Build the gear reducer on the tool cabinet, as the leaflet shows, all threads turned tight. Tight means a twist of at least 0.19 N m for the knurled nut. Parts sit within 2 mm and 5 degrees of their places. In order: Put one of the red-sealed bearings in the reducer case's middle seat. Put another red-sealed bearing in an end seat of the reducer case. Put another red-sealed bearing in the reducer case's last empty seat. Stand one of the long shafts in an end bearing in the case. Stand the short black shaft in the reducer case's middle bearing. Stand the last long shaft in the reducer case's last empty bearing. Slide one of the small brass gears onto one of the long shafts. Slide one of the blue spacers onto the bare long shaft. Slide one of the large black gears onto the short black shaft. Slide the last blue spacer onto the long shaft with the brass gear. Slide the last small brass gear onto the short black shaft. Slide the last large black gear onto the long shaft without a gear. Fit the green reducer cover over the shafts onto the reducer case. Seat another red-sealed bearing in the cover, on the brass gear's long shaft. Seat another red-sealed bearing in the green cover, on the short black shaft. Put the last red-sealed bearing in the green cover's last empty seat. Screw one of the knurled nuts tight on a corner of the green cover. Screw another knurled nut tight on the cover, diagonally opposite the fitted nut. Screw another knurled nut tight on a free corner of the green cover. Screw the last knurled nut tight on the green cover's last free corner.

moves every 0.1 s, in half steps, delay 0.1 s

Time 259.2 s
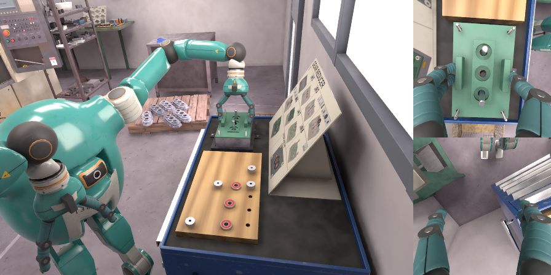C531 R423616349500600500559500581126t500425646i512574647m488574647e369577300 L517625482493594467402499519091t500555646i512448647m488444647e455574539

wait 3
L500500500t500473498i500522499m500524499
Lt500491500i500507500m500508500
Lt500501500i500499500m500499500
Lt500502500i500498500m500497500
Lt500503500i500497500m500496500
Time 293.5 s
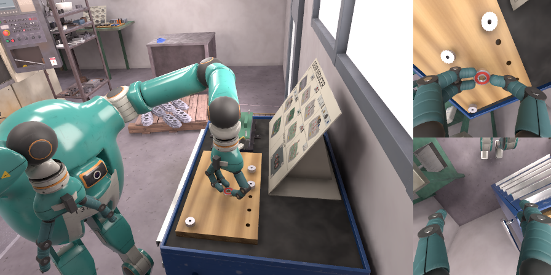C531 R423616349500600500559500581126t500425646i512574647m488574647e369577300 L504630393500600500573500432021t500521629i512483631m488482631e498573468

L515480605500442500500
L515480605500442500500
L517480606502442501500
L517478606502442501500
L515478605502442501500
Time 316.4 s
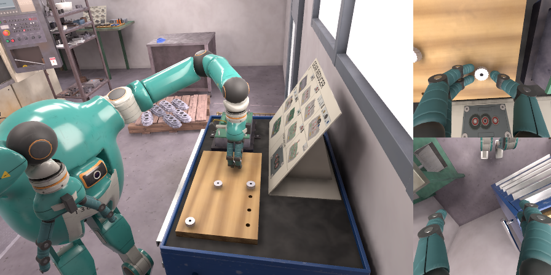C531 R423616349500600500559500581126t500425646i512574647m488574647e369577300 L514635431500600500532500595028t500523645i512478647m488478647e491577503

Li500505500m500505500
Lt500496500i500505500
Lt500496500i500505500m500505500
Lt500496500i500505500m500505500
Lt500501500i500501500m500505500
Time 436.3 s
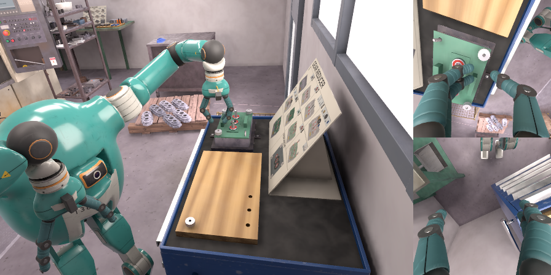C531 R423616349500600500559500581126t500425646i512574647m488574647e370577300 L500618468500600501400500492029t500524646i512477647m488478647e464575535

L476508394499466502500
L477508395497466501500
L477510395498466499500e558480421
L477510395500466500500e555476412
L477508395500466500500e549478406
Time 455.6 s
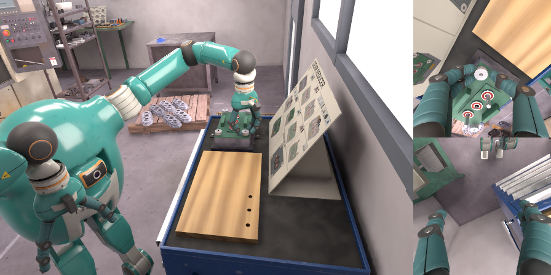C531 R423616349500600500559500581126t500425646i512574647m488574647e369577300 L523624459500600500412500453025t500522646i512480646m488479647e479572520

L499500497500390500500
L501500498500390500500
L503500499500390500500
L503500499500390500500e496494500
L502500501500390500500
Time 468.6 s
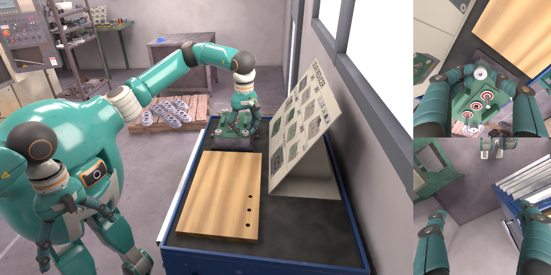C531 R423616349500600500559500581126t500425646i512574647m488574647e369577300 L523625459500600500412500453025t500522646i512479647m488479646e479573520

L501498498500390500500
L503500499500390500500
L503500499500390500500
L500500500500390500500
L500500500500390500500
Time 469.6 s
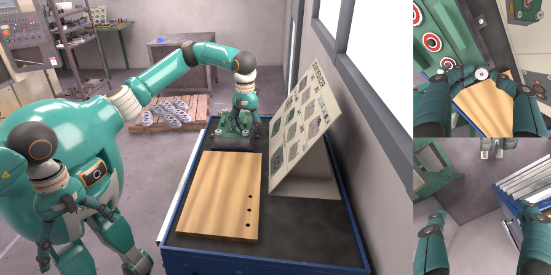C531 R423616349500600500559500581126t500425646i512574647m488574647e369577300 L524625459500600500582500443026t500522646i512479647m488479646e479572520

L501500503499390502500
L501500503500390500500
L499500502500390500500
L497500501500390500500
L499500502500390500500
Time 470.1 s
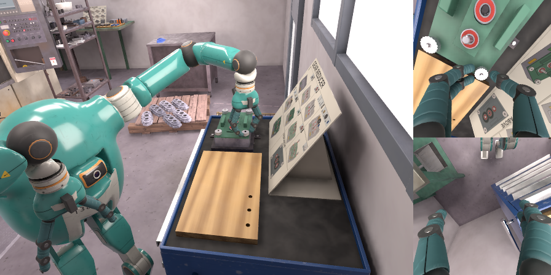C531 R423616349500600500559500581126t500425646i512574647m488574647e369577300 L524625459500600500591500541026t500522646i512479647m488479646e479572520

L499500502500390500500e494494501
L499500502499394502500t500496500i500505500m500503500
L498498499500410500500t500495500m500504500
L499500502500432500500t500495500i500505500m500504500
L500500500500462500500t500495500i500506500m500504500
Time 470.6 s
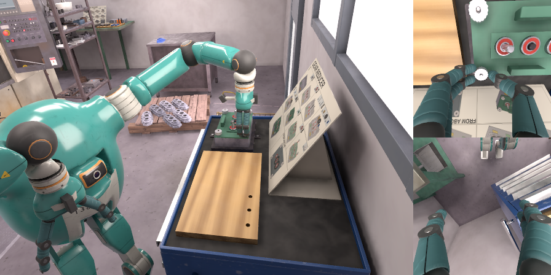C531 R423616349500600500559500581126t500425646i512574647m488574647e369577300 L523624460500600501522499598020t500519646i512482647m488481646e479572520

Lt500500499i500506500m500501500
Lt500496498i500503498m500503499
Lt500489496i500507497m500507498
L500502500500504500500i500506497
L500500500500524500500t500488496i500507497m500507498
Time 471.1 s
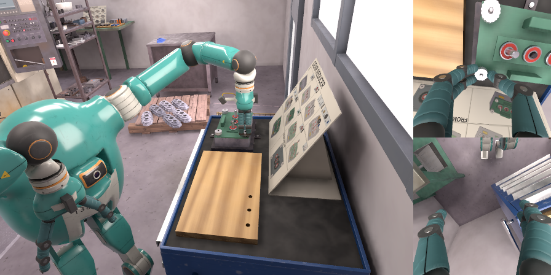C531 R423616349500600500559500581126t500425646i512574647m488574647e369577300 L523624460500600500512500599016t500517645i512485646m488483646e479572520

L501500498500550500500i500508497m500508497
L501500498500576500500t500488495i500509497m500509497
L501500498500596500500t500487495i500510497m500510497
L502500497500604500500t500485494i500511496m500511496
L502500497500606500500t500484493i500512495m500512496
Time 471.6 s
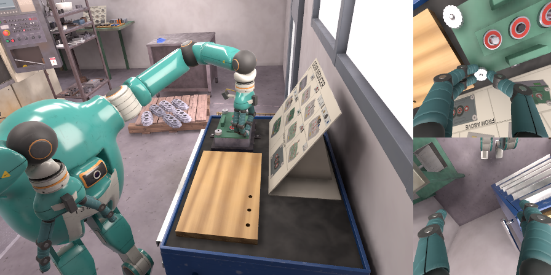C531 R423616349500600500559500581126t500425646i512574647m488574647e369577300 L523625460500600500568500573015t500517645i512486646m488483646e479572520

L500500496500606500500t500483493
L500500496500606500500
L500500496500606500500
L499500494500606500500e498494499
L498500496500606500500
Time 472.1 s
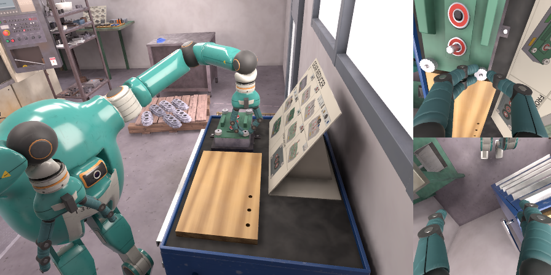C531 R423616349500600500559500581126t500425646i512574647m488574647e369577300 L524625459500600501599500484014t500516645i512486646m488484646e480572520

L496500495500606500500
L496500495500606500500
L495500497500606500500
L495500497500606500500
L494500498500606500500
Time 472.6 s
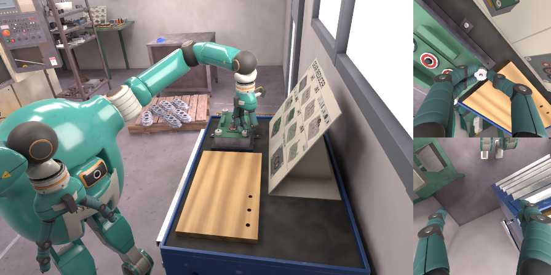C531 R423616349500600500559500581126t500425646i512574647m488574647e369577300 L524625459500600500542500409014t500516645i512486646m488484646e480572520

L494500498500606500500
L496500500500602500500
L494500501502586501500
L494500501502564501500
L496500502500536500500
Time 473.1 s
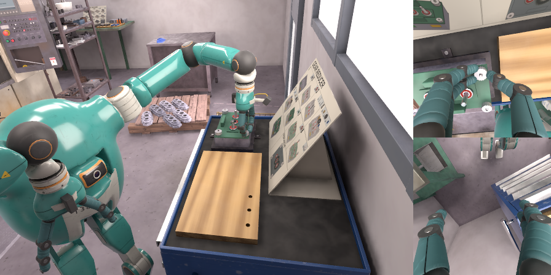C531 R423616349500600500559500581126t500425646i512574647m488574647e369577300 L523625458500600500456500410014t500516645i512485646m488483646e480573520

hold
hold
L497500501502500501500
hold
Lm500513495
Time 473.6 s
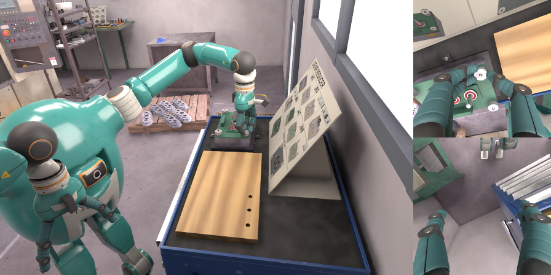C531 R423616349500600500559500581126t500425646i512574647m488574647e369577300 L523625458500600500447500415014t500516645i512485646m488483646e480573520

L496500502500502500500t500480490i500516493m500516493
L496500502499520502500t500468481i500526487m500526487
L496500502499544502500t500462474i500532483m500532483
L496500502500568500500i500532482m500532482
L496500502501584498500m500533482
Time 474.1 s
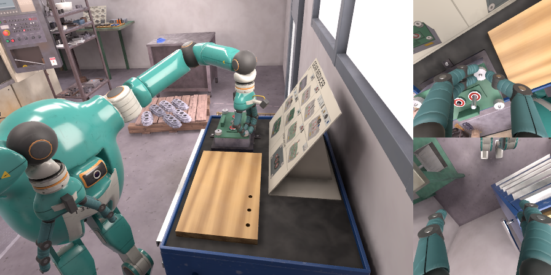C531 R423616349500600500559500581126t500425646i512574647m488574647e369577300 L523624458500600499429500430006t500509642i512488646m488484646e479573520

L495506504502592501500m500530484
L495506504502592501500
L497506505502578501500
L498506503502560501500
L498506503502534501500
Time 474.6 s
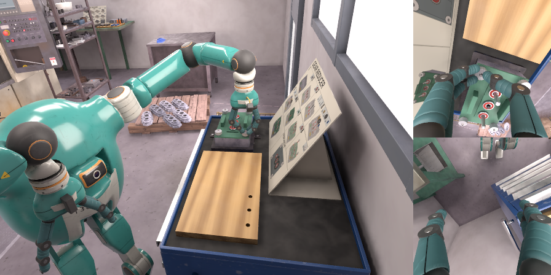C531 R423616349500600500559500581126t500425646i512574647m488574647e369577300 L523624459500600499400500498006t500509642i512488646m488485645e479573520

hold
hold
L498506503502500501500t500469478i500529483
L498506503502496501500t500477486i500520489m500522490
Lt500497498i500504497m500506497
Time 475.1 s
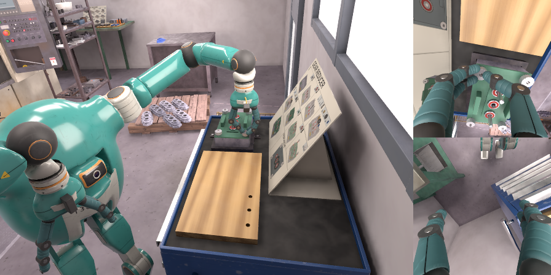C531 R423616349500600500559500581126t500425646i512574647m488574647e369577300 L523624459500600500400500506005t500510642i512488646m488485645e479573520

Lt500512503i500491501m500495501
Lt500515503i500489501m500493501
Lt500517504i500488502m500491502
Lt500515504m500492501
Lt500504502i500498501m500496501
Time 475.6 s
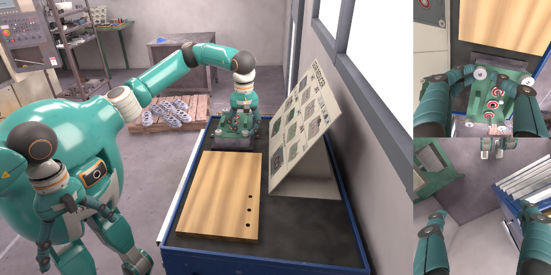C531 R423616349500600500559500581126t500425646i512574647m488574647e369577300 L522625459500600500400500506028t500524645i512478646m488478646e479573520

L500498500t500498500m500501500
L500484500m500502500
L500468500t500503500i500496500m500497500
L494454498t500512500i500487500m500487500
L487446499t500515500i500485500m500485500
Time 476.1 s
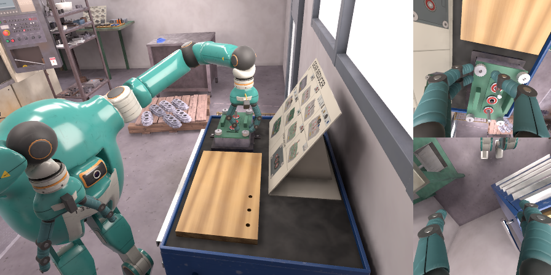C531 R423616349500600500559500581126t500425646i512574647m488574647e369577300 L522620459500600500400500505033t500526646i512476647m488476647e479573520

L476444496
L470450495i500494499
L473462494
L481476497
L489488498
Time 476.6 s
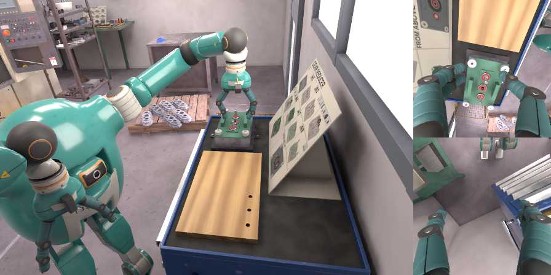C531 R423616349500600500559500581126t500425646i512574647m488574647e369577300 L516607458500600500400500505060t500539646i512462646m488462647e479571520

hold
hold
hold
hold
hold
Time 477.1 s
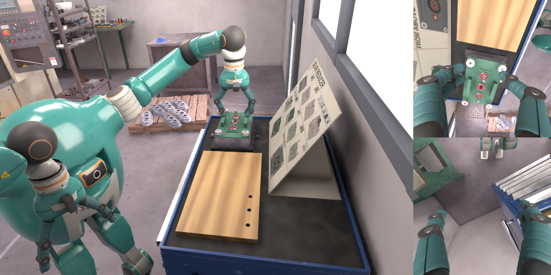C531 R423616349500600500559500581126t500425646i512574647m488574647e369577300 L515606458500600500400499505060t500539646i512462646m488462647e479571519

hold
hold
hold
hold
hold
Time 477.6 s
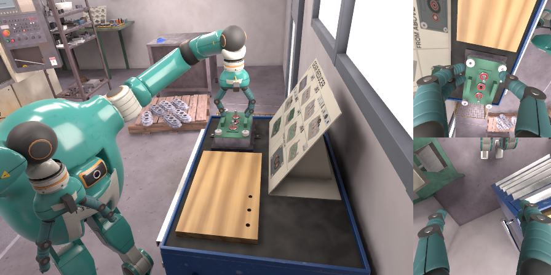C531 R423616349500600500559500581126t500425646i512574647m488574647e369577300 L515606458499600500400499505060t500539646i512462646m488462647e479571519

done
